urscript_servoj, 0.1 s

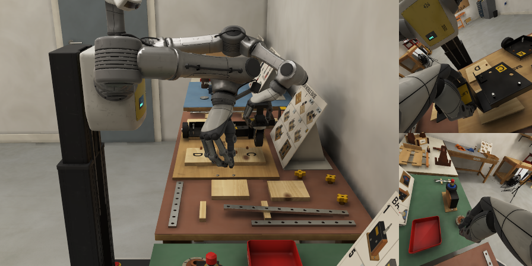R joints 90 99 -91 119 -95 105 -10, 429 -480 1073, 28 -4 -96, -63 -77 -15, 0, tips 18 45 134, 26 55 136, 6 56 134, -11 55 131. L joints 94 33 -101 66 -45 97 53, 559 66 1004, -2 12 -99, 99 11 -1, 38, tips 14 -21 133, 25 -80 135, 7 -71 135, -11 -77 131. Torso joints 737. Base. Camera 392 -1513 1508, -3 94 -33, 100 3 -2
servoj([1.5787, 1.7216, -1.5827, 2.0735, -1.6605, 1.8249, -0.1693]) # right
rq_move(255) # right
set_thumb([0.018, 0.045, 0.134]) # right
set_index([0.026, 0.055, 0.136]) # right
set_middle([0.006, 0.056, 0.134]) # right
set_ring([-0.011, 0.055, 0.131]) # right
servoj([1.6420, 0.5685, -1.7710, 1.1603, -0.7874, 1.6980, 0.9169]) # left
rq_move(161) # left
set_thumb([0.014, -0.021, 0.133]) # left
set_index([0.025, -0.080, 0.135]) # left
set_middle([0.007, -0.071, 0.135]) # left
set_ring([-0.011, -0.077, 0.131]) # left
set_torso([0.737])
set_base([0.000, 0.000, 0.0000])

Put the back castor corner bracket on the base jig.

servoj([1.5818, 1.7227, -1.5805, 2.0768, -1.6575, 1.8289, -0.1676]) # right
set_thumb([0.018, 0.046, 0.132]) # right
set_index([0.025, 0.053, 0.135]) # right
set_ring([-0.011, 0.054, 0.131]) # right
servoj([1.6343, 0.4491, -1.8155, 1.0441, -0.7896, 1.7131, 0.8392]) # left
rq_move(198) # left
set_thumb([0.008, -0.049, 0.125]) # left
set_index([0.025, -0.068, 0.133]) # left
set_middle([0.006, -0.060, 0.131]) # left
set_ring([-0.011, -0.073, 0.130]) # left
set_torso([0.736])
set_base([0.000, 0.000, -0.0001])
